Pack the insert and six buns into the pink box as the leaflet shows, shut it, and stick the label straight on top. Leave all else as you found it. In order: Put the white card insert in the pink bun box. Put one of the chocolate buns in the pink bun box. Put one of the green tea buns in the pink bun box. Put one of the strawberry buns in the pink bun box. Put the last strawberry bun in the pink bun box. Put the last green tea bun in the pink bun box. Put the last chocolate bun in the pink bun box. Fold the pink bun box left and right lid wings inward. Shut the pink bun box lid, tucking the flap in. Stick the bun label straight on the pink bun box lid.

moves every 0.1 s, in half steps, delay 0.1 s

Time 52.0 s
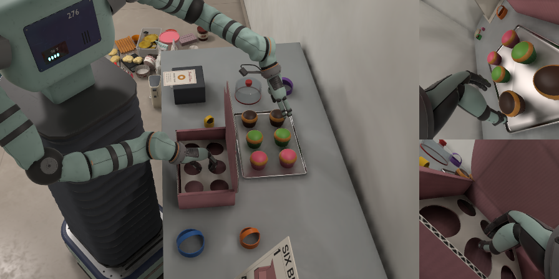C549 R496763443529596506595471511015t513525605i517552606m503553606e400706402 L557749494522597509463500593065t513499605i518422605m504421605e486698560

Rt500499500i500501500m500501500
R498498499i500502500m500502500
Rt500497500i500503500m500503500
Rt500497500i500503500m500503500
Rt500494500i500506500m500506500
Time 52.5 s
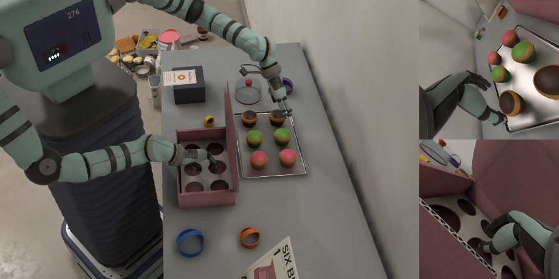C549 R496763443530595506595470511018t513524605i517554605m503555606e400706402 L557749494522597509463500593065t513499605i518422605m504421605e486698560

Rt500494500i500507500m500507500
Rm500505500
hold
hold
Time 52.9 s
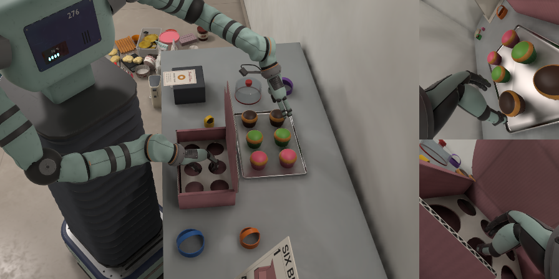C549 R496763443530595506595470511032t512517605i518561605m503562606e400706402 L557749494522597509463500593065t513499605i518422605m504421605e486698560

hold
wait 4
R498474499 L497512501
R497448501 L499526502502502501500
R494430500e503478465 L499530502
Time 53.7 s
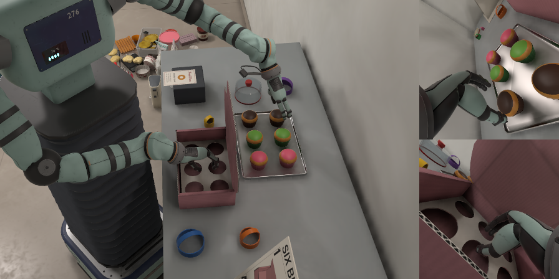C549 R496758443530595506595470511032t512517605i518562605m503562606e400705400 L557752494522597509463500593065t513499605i518422605m504421605e486699559

R487420495i500501500e501472460 L497530501t500499500i500502500m500503500
R472424474499502502500m500501500e486474449 L497530501t500497500i500505500m500505500
R456434453500506504500e471474441 L497524501m500505500
R446450434500508506500t500498500i500502500m500502500 L496514500t500497500i500505500m500505500
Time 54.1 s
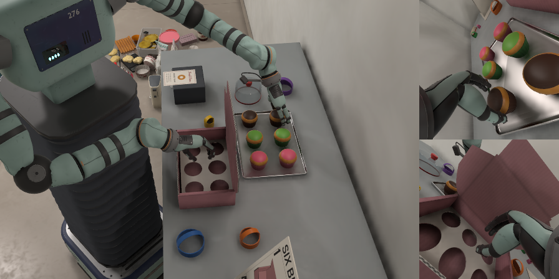C549 R491742438529596505595471509033t512517605i518562606m503562606e397700389 L557760494522597509463499593059t513497605i518426605m504425605e485702557

R443462422501508509500i500501500 Lt500497500i500505500m500505500
R442470419501508509500t500496500i500503500m501503500 Lt500497500i500505500m500505500
R442472419499510508500t500499500i500501500m501501500 Lt500497500i500505500m500505500
R440472416498510510500t500496500i500504500m500504500e446456446 Lt500496500i500505500m500505500
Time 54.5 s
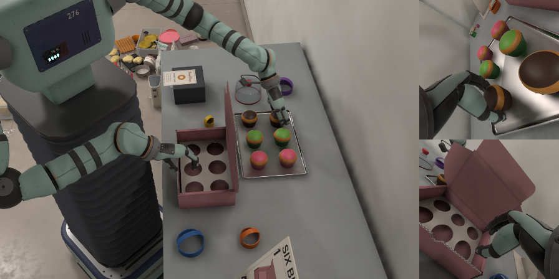C549 R479735420523597503597476503038t512514605i518565606m504565606e385693376 L557760494522597509463499593051t513495605i518431605m504431605e485702557

R440472416500510511500t500499500i500501500m500501500e445448448 Lt500501500i500499500m500505500
R440472416500510511500t500496500i500504500m500504500e443446454 Li500499500m500505500
R440472416498510510500t501499500i500501500m500501500e441444460 Lt500497500i500502500m500500499
R440470416499510508500t501496500i500504500m500504500 Lt500491500i500505500
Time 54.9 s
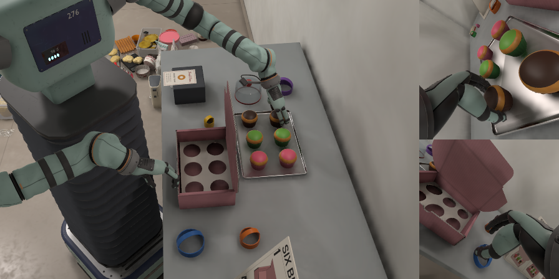C549 R466730402516599501599484496044t512511605i518568606m504568606e372682366 L557760494522597509463499593051t513496605i518431605m504435605e485702556

R440470416501510509500t500498500i500502500m500501500 Lm500499500
R442472419501510509500t500495500i500504500m500504500 Lm500502500
R443474422498510510500t500498500i500502500m500502500 Li500505499m500503500
R453476434499508508500t500496500i500503500m500504500 Li500506499m500504499
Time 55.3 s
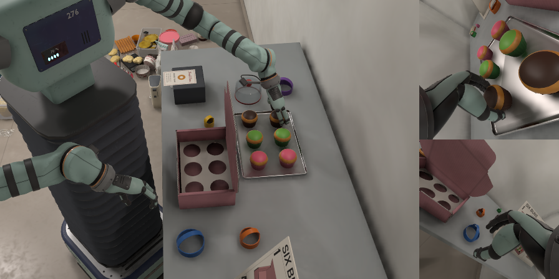C549 R454724384510599499599490489050t513508605i518571606m504571606e358669360 L557760494522597509463499593047t513493605i518432606m504433605e485702556

R464480449500506506500
R479488472i500502500
hold
hold
